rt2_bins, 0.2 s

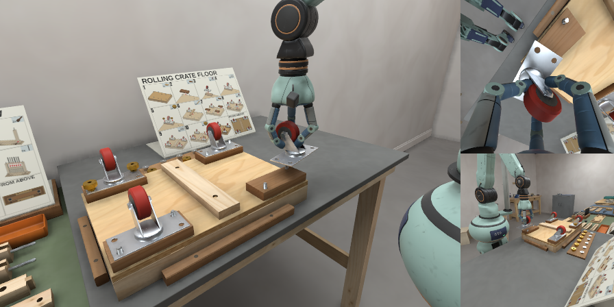R 309 86 142, 0 -1 -100, 98 21 0, 27, tips 0 -17 144, 21 11 145, -21 10 145. Base. Camera -70 522 352, 76 -53 -39, -59 -81 -5

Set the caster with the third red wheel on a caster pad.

0 127 155 123 129 127 100 235 128 128 128 128 128 128 128 128 128 128 128 128
